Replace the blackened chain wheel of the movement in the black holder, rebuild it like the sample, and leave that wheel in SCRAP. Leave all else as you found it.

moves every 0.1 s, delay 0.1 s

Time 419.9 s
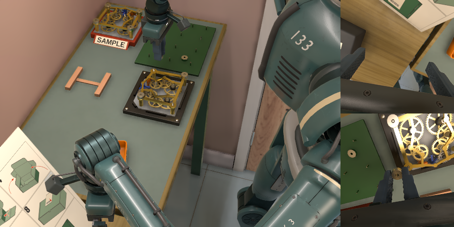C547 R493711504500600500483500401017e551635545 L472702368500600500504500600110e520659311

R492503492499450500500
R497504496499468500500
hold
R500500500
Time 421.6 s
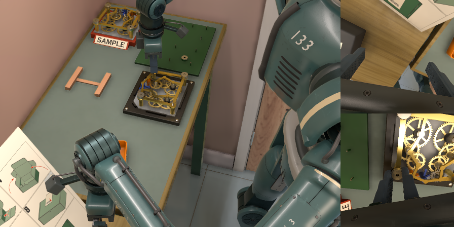C547 R490720501500600500485500401017e547639544 L472702368500600500504500600110e520659311

R500502500502561499500
R500502500502561499500
R500502500501561499500
R500502500502561499500e500501500
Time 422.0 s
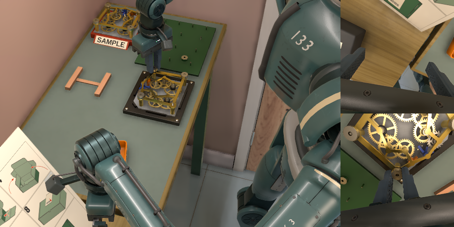C547 R490720501500600499413499450017e548640544 L472702368500600500504500600110e520659311

R500502500502561499500
R500502500502561499500
R500502500501560499500
R500502500501560499500e499502499
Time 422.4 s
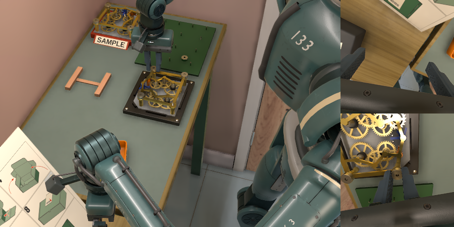C547 R490720501500600500403500526017e548640544 L472702368500600500504500600110e520659311

R500502500501561499500
R500502500501561499500
R500502500501561499500
R500501501502561499500e500501500
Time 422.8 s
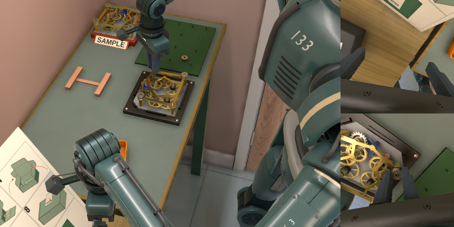C547 R490720501499600499459500591017e549641544 L472702368500600500504500600110e520659311

R500501501502561499500
R500501501502561499500
R500501501502561500500
R500501501502561500500e500500500
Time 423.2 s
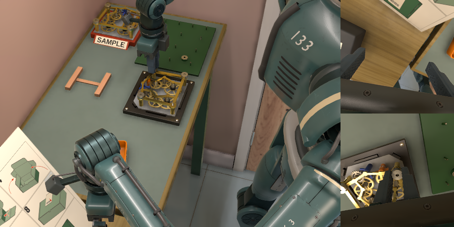C547 R490720501500600500556501583017e549643544 L472702368500600500504500600110e520659311

R500501501502561500500
R500501501502556499500
R500501501501535499500
R500501501501513500500
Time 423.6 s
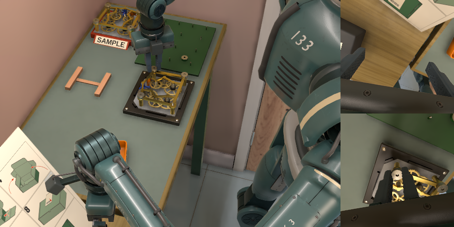C547 R490720501499600500596501526017e549643544 L472702368500600500504500600110e520659311

hold
R500501501500500500500
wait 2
R500501501500500500511
hold
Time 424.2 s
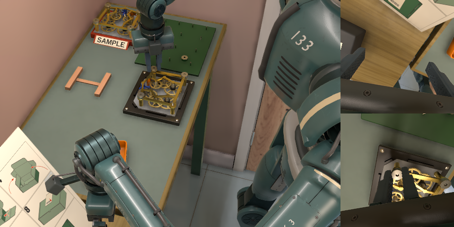C547 R490720501499600500598501521017e549643544 L472702368500600500504500600110e520659311

hold
hold
R500500499500496500500
R500500499500476500500
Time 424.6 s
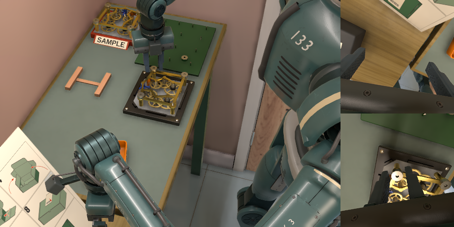C547 R490721502499600500597501523028e549643544 L472702368500600500504500600110e520659311

R500500500499455500500
R500499500499444500500
R500500500499442500500e498496500
R500500500499442500500
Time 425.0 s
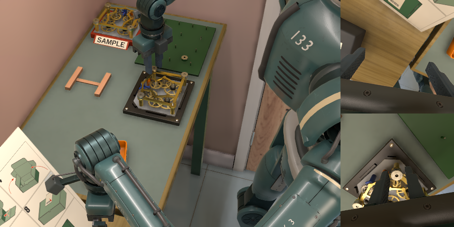C547 R490721501499600500555500583028e549642544 L472702368500600500504500600110e520659311

R500500500498443500500
R500500500498443500500
R500500500499442500500e498496500
R500500500499442500500
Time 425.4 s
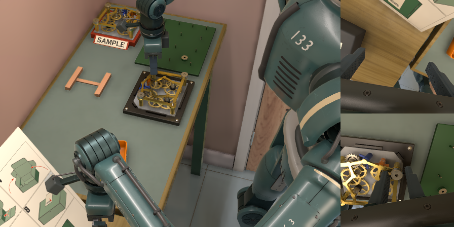C547 R490721502500600500474500596028e549641544 L472702368500600500504500600110e520659311

R500500500499442501500
R500500500499442501500
R500500500499443500500
R500500500499443500500e498496500
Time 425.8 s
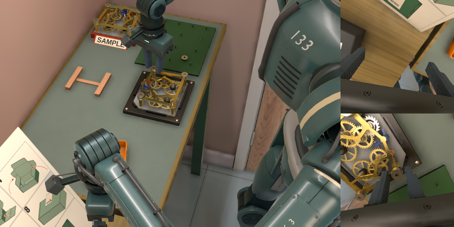C547 R490721502500600500410500543028e548641544 L472702368500600500504500600110e520659311

R500500500498442500500
R500499500498442500500
R500500500499442500500
R500500500499442501500
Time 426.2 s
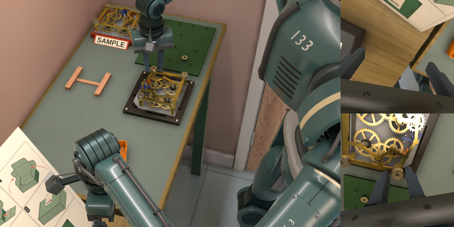C547 R490721501501600500408500460028e548640543 L472702368500600500504500600110e520659311

R500500500499443501500e498495500
R501500500499443500500
R500500500499442500500
R500500500498442500500
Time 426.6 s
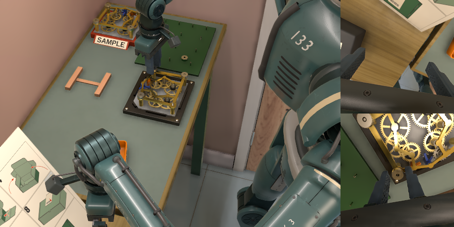C547 R490720501501600501470501405028e547639543 L472702368500600500504500600110e520659311

R500500500498446500471
R500500500499466500500
hold
R500500500500498500500
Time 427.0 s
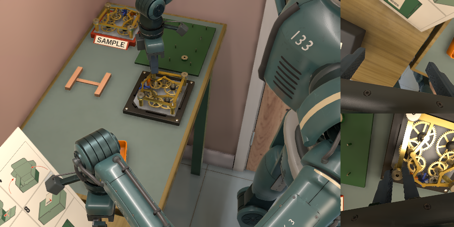C547 R490720501501600500521500402018e547639543 L472702368500600500504500600110e520659311

R500500500500504500500
R500500500501525500500
R500500500501547500500e500499500
R500500501502558500500
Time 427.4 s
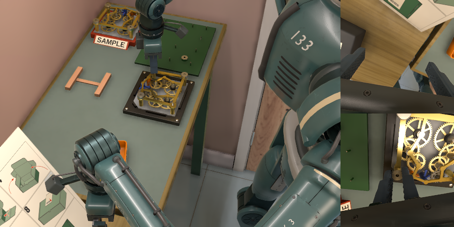C547 R490720501500600499486500401017e547639544 L472702368500600500504500600110e520659311

R500500501502560500500
R500500501502560499500
R500500501502560499500
R500500501502561499500
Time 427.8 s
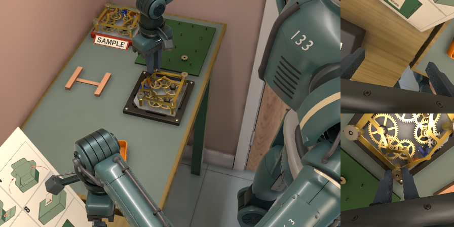C547 R490721501500600499421499439017e548639544 L472702368500600500504500600110e520659311

R500500501502561499500e498500499
R500500501502560498500
R500500501502560498500
R500500501502560499500
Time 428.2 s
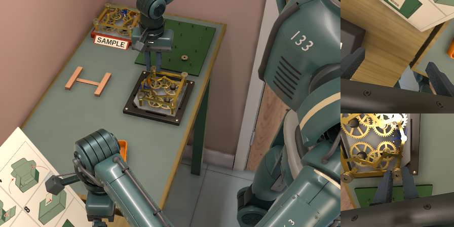C547 R490721501499600499406500535017e548640544 L472702368500600500504500600110e520659311

R501500501502561499500
R501500501502561499500
R501500501501560499500e500499500
R501500501501560499500
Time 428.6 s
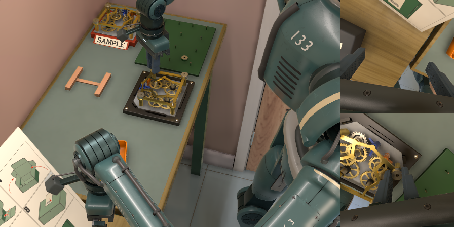C547 R490721501499600499468500595017e549641544 L472702368500600500504500600110e520659311

R501500501502560499500
R501500501502560499500
R501500501502560499500
R501500501502561499500
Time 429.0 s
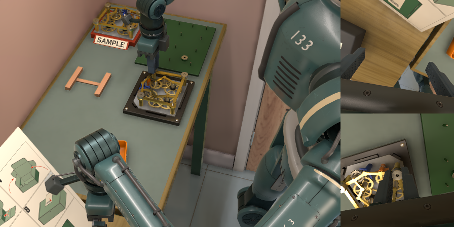C547 R490721501499600499554501584017e549642544 L472702368500600500504500600110e520659311

R501500500502561499500e499500500
R501500500502560499500
R500500500501556499500
R500500500501536499500
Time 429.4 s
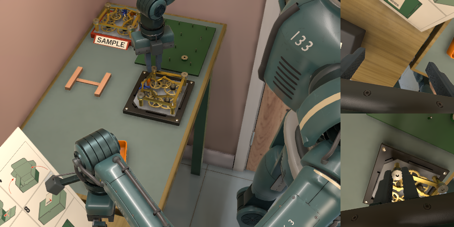C547 R490721501499600500599501513017e550643544 L472702368500600500504500600110e520659311

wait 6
R500501500
hold
hold
R500501500500500499511
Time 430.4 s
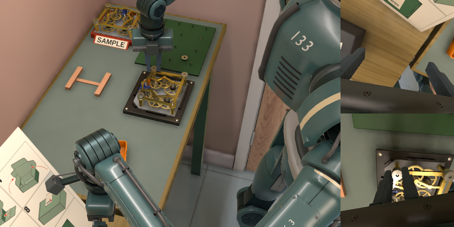C547 R490721501499600500600501502017e549643544 L472702368500600500504500600110e520659311

hold
hold
hold
R500499500500488500500
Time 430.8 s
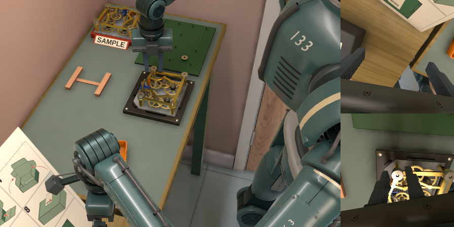C547 R490721501500600500600500502028e549644543 L472702368500600500504500600110e520659311

R500499500499465501500
R500500500499448501500
R500501500499443500500e500496501
R500500500499442500500
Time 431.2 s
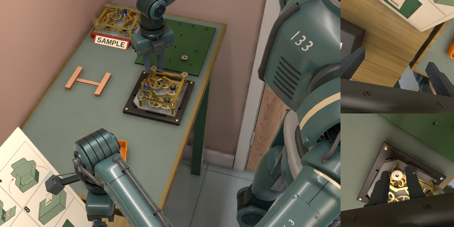C547 R490721501499600500578500562028e549643544 L472702368500600500504500600110e520659311

R500500500499442500500
R500500500499442500500
R500500500498443500500e498496500
R500500500498443500500
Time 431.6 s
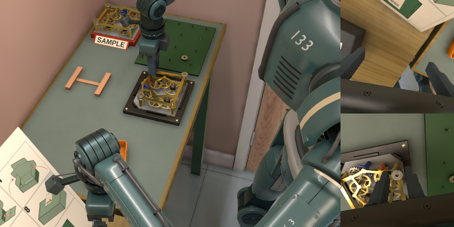C547 R490721501500600500515500599028e549642544 L472702368500600500504500600110e520659311

R500500500499442500500
R501500500499442500500
R500500500499442500500
R500500500499443501500e499497500
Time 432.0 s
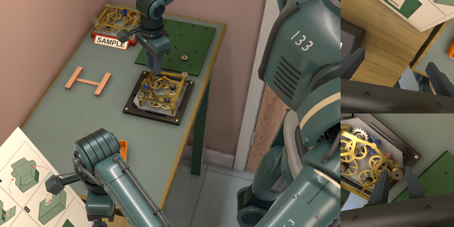C547 R490721501500600500427500569028e548641544 L472702368500600500504500600110e520659311

R500500500498443501500
R500500500498442500500
R500500500499442500500e498496500
R500500500499442501500
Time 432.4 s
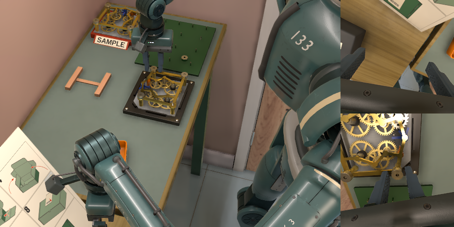C547 R490721501500600499401500490028e548640544 L472702368500600500504500600110e520659311

R500500500499442501500
R501500500499443500500
R501500500499443500500
R500500500499442500500e498496500
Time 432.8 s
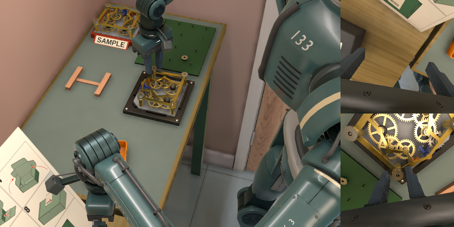C547 R490721501500600500442500419028e548639543 L472702368500600500504500600110e520659311

R500500500498442500500
R499500500498455500471
R500500500499478501500
R500500500500494501500
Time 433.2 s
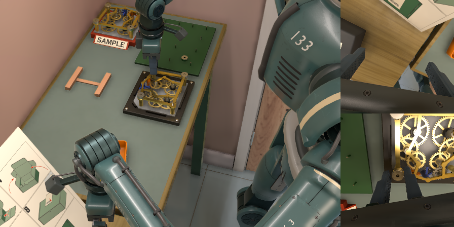C547 R490721501500600500501500400018e547639543 L472702368500600500504500600110e520659311

hold
hold
hold
R500500500501514500500
R500500500501537499500
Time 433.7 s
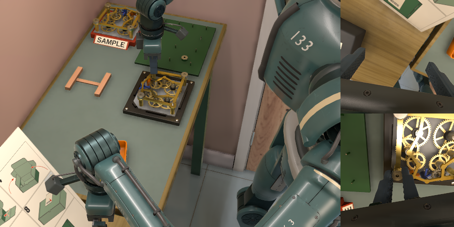C547 R490721501500600500494500400017e547639544 L472702368500600500504500600110e520659311

R500500500501554499500
R500500501502560499500e500500500
R500500501502560499500
R500499501502560499500
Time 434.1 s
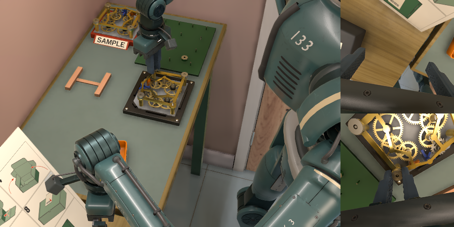C547 R490721501500600499429499430017e548639544 L472702368500600500504500600110e520659311

R500499501502560499500
R500500501502560499500
R500500501502561498500e498500499
R500499501502561498500
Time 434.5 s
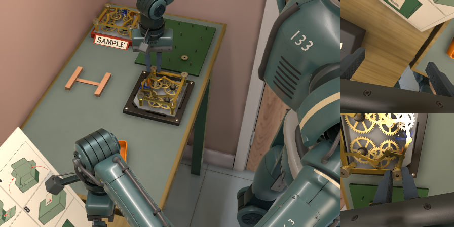C547 R490721501499600499402500522017e548640544 L472702368500600500504500600110e520659311

R501499501502560498500
R501499501502560499500
R501499501502560499500
R501499501502560499500
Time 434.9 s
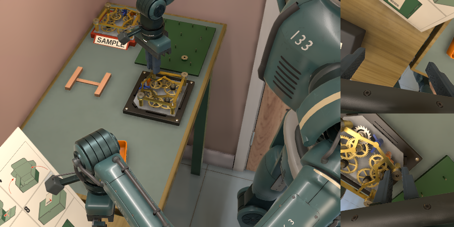C547 R490721501499600499456500590017e549641544 L472703368500600500504500600110e520659311

R501499501502560499500e498500499
R501499501502560499500
R501499501502561499500
R501499500502561499500
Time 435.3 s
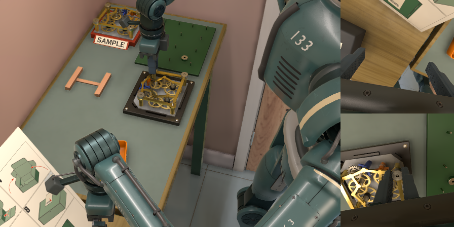C547 R490721501499600500543501590017e549642544 L472703368500600500504500600110e520659311

R501499500502560499500
R501499500502560499500
R501499500502560500500e500500500
R500499500502560500500
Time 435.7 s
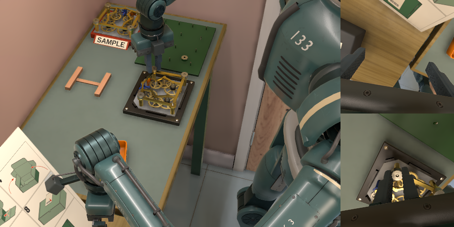C547 R490721501499600500597501524017e549643544 L472702368500600500504500600110e520659311

R500499500501547499500
R500499500500524499500
hold
hold
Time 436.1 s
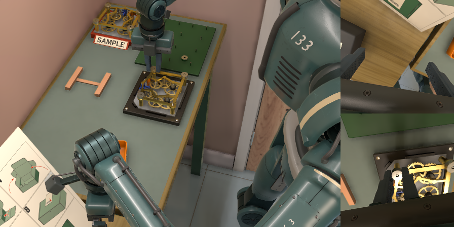C547 R490721501500600500598500481017e550644543 L472702368500600500504500600110e520659311

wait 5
R500498500500500500510
hold
hold
hold
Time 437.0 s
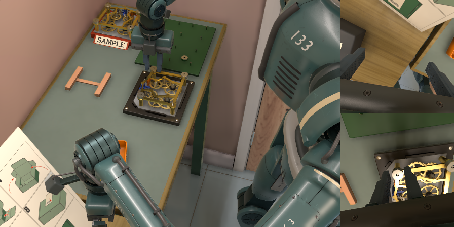C547 R490720501499600500598501481027e550644544 L472702368500600500504500600110e520659311

R500501500500487499500
R500501500500464500500
R501500500499448500500
R501500500499443500500e499494501
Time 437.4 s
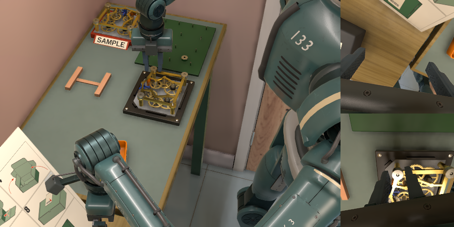C547 R490721501500600501599500515027e550644543 L472702368500600500504500600110e520659311

R500500500499443500500
R499500500498443500500
R500500500498442500500
R500500500499442500500
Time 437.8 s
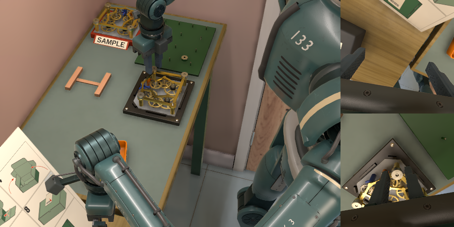C547 R490721501500600500554500584027e549642544 L472702368500600500504500600110e520659311

R500500500499442500500
R500500500499442500500e498496500
R501500500498443501500
R500500500498443501500
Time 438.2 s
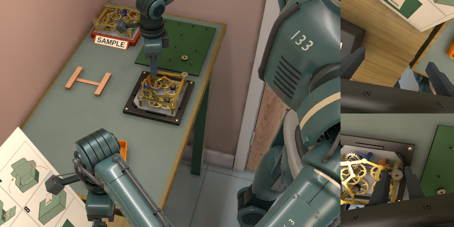C547 R490721501500600500471500596027e549641544 L472702368500600500504500600110e520659311

R500501500499442500500
R500500499499442500500
R500500500499442500500e498496500
R500500500499442501500
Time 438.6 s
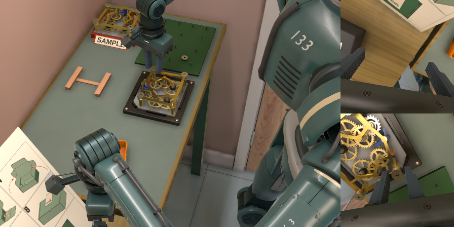C547 R490721501500600499409500541027e548640544 L472702368500600500504500600110e520659311

R500500500499442501500
R501500500499442500500
R500500500499443500500e498496500
R500500500498443500500
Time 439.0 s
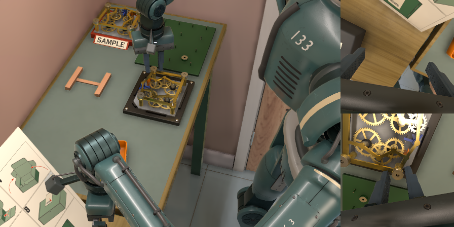C547 R490721501500600500405500468027e548640544 L472702368500600500504500600110e520659311

R500500500498442500500
R500500500499442500500
R500500500499455501472
R500500500499478501500
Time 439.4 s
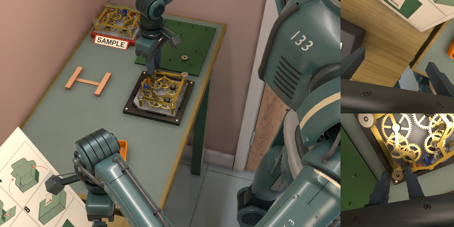C547 R490721501501600500470500404027e547639543 L472702368500600500504500600110e520659311

hold
hold
hold
hold
R500500500501513499500
